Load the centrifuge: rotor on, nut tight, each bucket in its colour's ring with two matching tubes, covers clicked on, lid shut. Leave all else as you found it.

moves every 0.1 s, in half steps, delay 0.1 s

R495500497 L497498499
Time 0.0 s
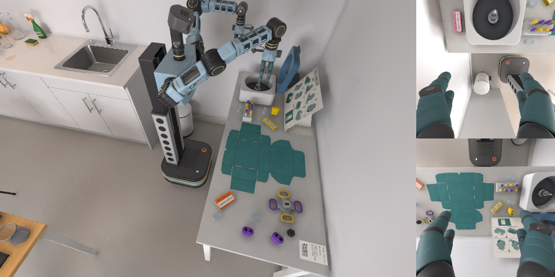C553 R571652474500600500524500597112t519434631i519566631m481566631r481434631e502624452 L549676596500600500476500403112t519566631i519434631m481434631r481566631e475624613

L496500501
L496510508497494499500e500518513
L496526518494488500500e501544529
L498550524488482502500e507576546
L503574520486478503500e519610557
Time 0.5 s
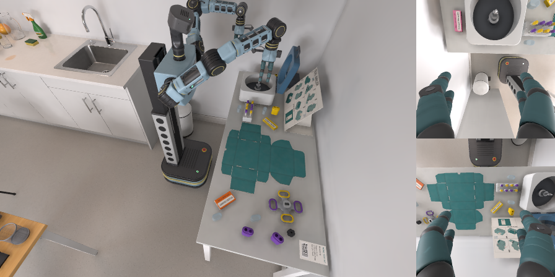C553 R571652474500600500524500597112t519434631i519566631m481566631r481434631e502624452 L549677597500600499479499402112t519566631i519434631m481434631r481566631e474626615

L516592503487478504500e540634556
L533598474492484507500e563638544
L550592443e592630524
L559574419505498503500e609612505
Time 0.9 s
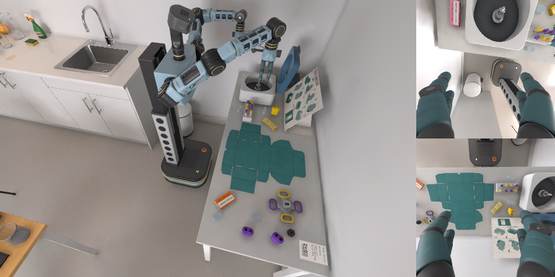C553 R570651475500600500524500597112t519434631i519566631m481566631r481434631e502624452 L551691599498599490491490401112t519566631i519434631m481434631r481566631e479646624

L562550409512502498500e612588487
L555526414517504494500e602560476
L542510431516504492500e582536474
L524502454513504494500e552518480
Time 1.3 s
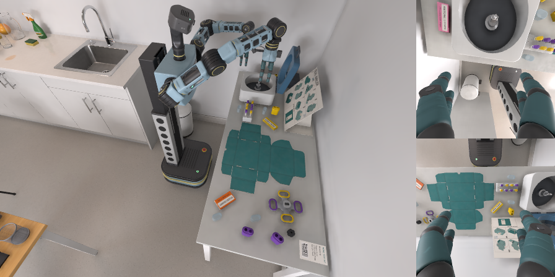C553 R571652474500600500524500597112t519434631i519566631m481566631r481434631e502624452 L562702586497600495492494401112t519566631i519434631m481434631r481566631e496662623

Re504506505 L511500475
Le511504496
R496500499e506514506
Re506510504
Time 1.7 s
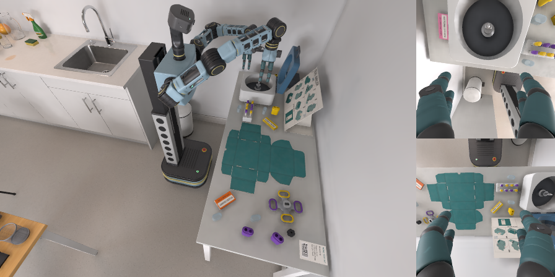C553 R571652474500600500524500597112t519434631i519566631m481566631r481434631e502623451 L565702580500600500490500401112t519566631i519434631m481434631r481566631e503665621

L497498499
Lt500498500i500503500m500503500r500498500
R487504481 L506510492t500488500i500512500m500512500r500488500
R476510460e476466436 L516530480t500488500i500512500m500512500r500488500
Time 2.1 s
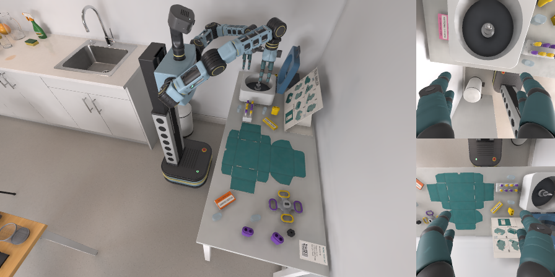C553 R571651475500600500524500597112t519434631i519566631m481566631r481434631e502623452 L566702581500600500490500401112t519566631i519434631m481434631r481566631e503665621

R460516427e462452393 L534558463t500489500i500511500m500511500r500489500
R448520402e448454372 L548582448t500489500i500511500m500511500r500489500
R439524383 L558596440499500498500t500489500i500511500m500511500r500489500
R433528377e434480368 L559602438t500489500i500511500m500511500r500489500
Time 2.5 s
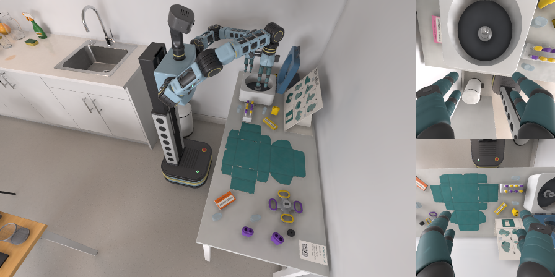C553 R566654465500600500524500597112t519434631i519566631m481566631r481434631e497616437 L571710576499600500490500401087t519551631i519448631m481448631r481552631e509668618

R429530376e434496374 L552590447t500489500i500511500m500511500r500489500
R428530374e434512381 L541570459t500489500i500511500m500511500r500489500
R429530372e436526385 L525544473t500489500i500511500m500511500r500489500
R431530371e434534393 L510522486t500495500i500510500m500510500r500490500
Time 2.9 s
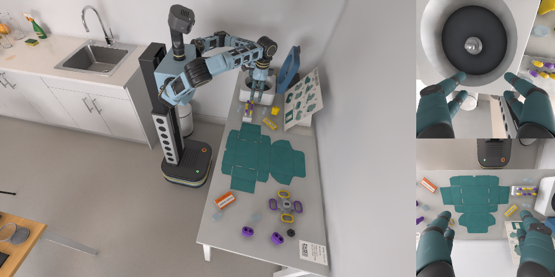C553 R556659444501600500524500597112t519434631i519566631m481566631r481434631e485614415 L580726567499600500490499401060t519537631i519461631m481461631r481539632e518676611

R429534372e435546395 L502508493t500495500i500505500m500505500r500495500
R426536375e431554403 Lt500498499i500502499m500502499r500498499
R419538380 Lt500489498i500515497m500515497r500485497
R413542386e421570417 Lt500497499i500504499m500504499r500495499
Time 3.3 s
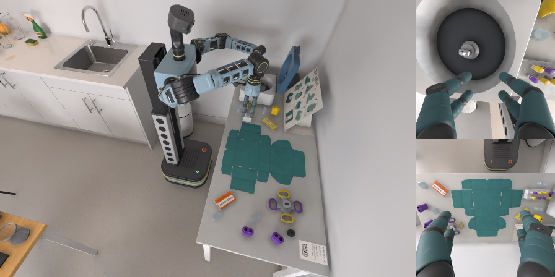C553 R545664423501600500523499597112t519434631i519566631m481566631r481434631e473620397 L582729565500600500490500401045t519530631i519469631m481469631r481531631e519677610

R403546395499506503500e415582423 Lt500501500i500500501m500500501r500500501
R396550406499512503500e412598428 Lt500505501i500495501m500495501r500505501
R390554419499518503500e409608438
R385558429499518503500e409620450
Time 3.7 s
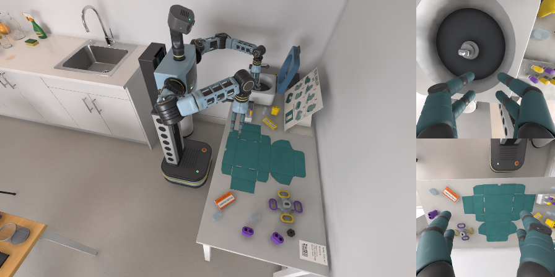C553 R530672406501600501526499597112t519434631i519566631m481566631r481434631e458634383 L582729565500600500490500401039t519528631i519473631m481473631r481527631e519677610

R380560437499520503500
R378562444499520503500
R390556455499518504500
R407546464499514504500e430590505
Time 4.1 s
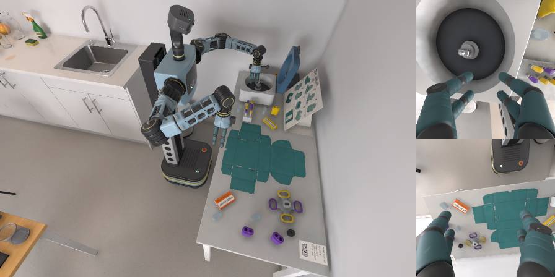C553 R511681395502600500536499593112t519434631i519566631m481566631r481434631e441655375 L582729565500600500490500401041t519529631i519471631m481471631r481529631e519677610

R424538469499512504500e437556513
R431532471499510504500e430528517
R420538468499512504500e415522529
R402548461499514503500e393526545
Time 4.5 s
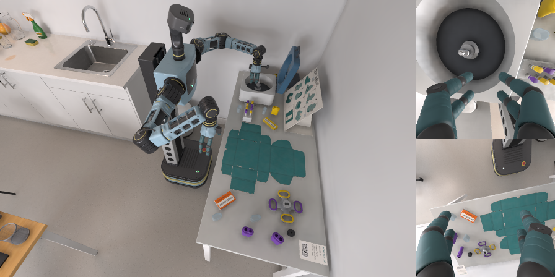C553 R497689389501600501543499590112t519434631i519566631m481566631r481434631e429668377 L582729565500600500490500401041t519529631i519471631m481471631r481529631e519677610

R388554456499518503500e379520562
R383556453499518503500e376504576
R395548459499516503500e392490575
R418538469498512501500e415478567
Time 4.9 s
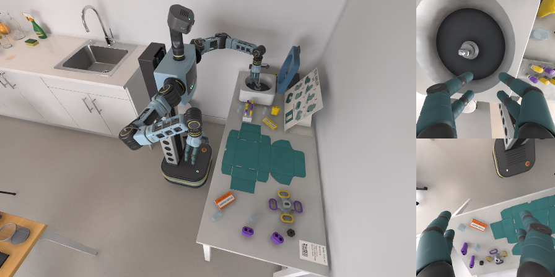C553 R481697382501600501551499586112t519434631i519566631m481566631r481434631e410672386 L581728565500600500490500401041t519529631i519471631m481471631r481529631e519677610

R449522481e449482543
R473510490498504501500e474486524
hold
hold
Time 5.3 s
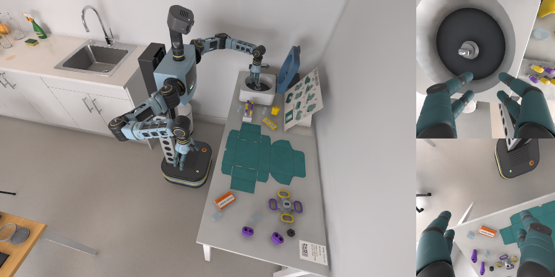C553 R470702378501600500555499583112t519434631i519566631m481566631r481434631e399669395 L581729565500600500490500401041t519529631i519471631m481471631r481529631e519678610

hold
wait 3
L498498501
R498498501 L497498503
hold
